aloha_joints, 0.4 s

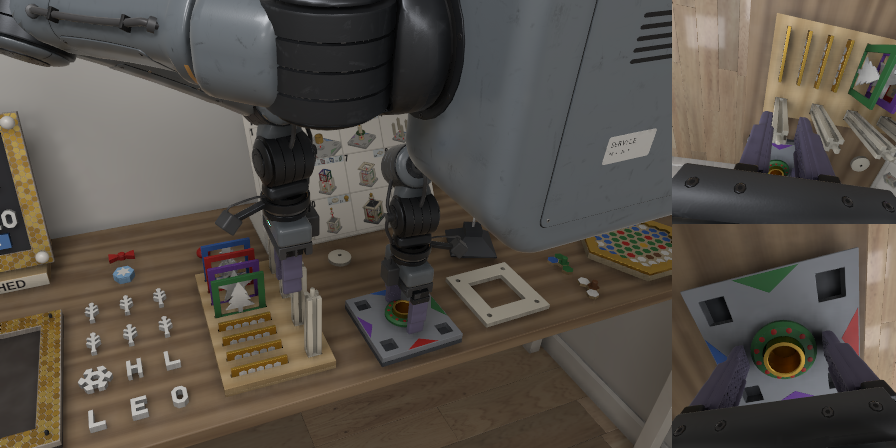R joints 62 10 -114 94 -63 -29 86, 293 -17 39, 0 0 -100, -100 5 0, 80. L joints 91 44 -125 133 -63 -22 81, 283 205 189, 0 0 -100, 100 -5 0, 26. Torso joints 671. Base. Camera -377 420 749, 76 -34 -55, -40 -92 2
[1.590, 0.764, -2.182, 2.321, -1.095, -0.384, 1.406, 0.28, 1.085, 0.169, -1.985, 1.634, -1.102, -0.507, 1.496, 0.85, 0.671, 0.000, 0.000, 0.000]

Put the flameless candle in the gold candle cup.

[1.590, 0.764, -2.181, 2.321, -1.094, -0.384, 1.406, 0.28, 1.166, 0.215, -1.953, 1.708, -1.157, -0.454, 1.534, 0.59, 0.671, 0.000, 0.000, 0.000]
